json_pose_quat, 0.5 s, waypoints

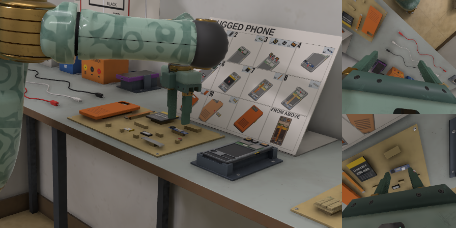R 541 -188 45, -1 -1 -100, -19 -98 1, 48. L 486 242 307, 0 -1 -100, -40 92 -1, 110. Camera -375 -1072 429, 68 68 -29, 71 -70 4
{"right": {"position": [0.541, -0.188, 0.045], "rotation": [0.003, 0.995, -0.095, -0.005], "gripper": 0.048}, "left": {"position": [0.486, 0.242, 0.307], "rotation": [0.001, -0.204, 0.979, -0.003], "gripper": 0.110}}

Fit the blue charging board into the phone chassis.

{"right": {"position": [0.540, -0.184, 0.034], "rotation": [0.000, 1.000, -0.032, 0.001]}, "left": {"position": [0.486, 0.241, 0.307]}}
